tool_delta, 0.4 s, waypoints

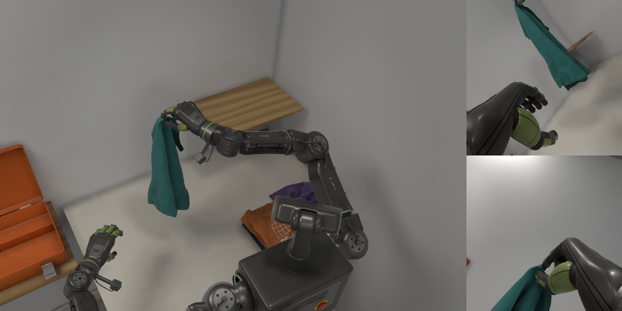R -168 842 1016, -73 50 47, -42 -87 26, 0, tips 19 41 123, 16 56 125, 6 45 63, -10 43 56, -22 42 51. L -328 1206 809, 13 76 63, -17 64 -75, 50, tips 15 -14 125, 21 -79 125, 4 -80 125, -13 -79 122, -27 -82 109. Base. Camera 1429, 3 70 72, 100 -5 0

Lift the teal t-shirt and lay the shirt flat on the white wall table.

R500500500t499514494i503484493m500500500r500500500l500500500 L500500500t500500500i500500501m500500501r500500500l500499500 B500500500
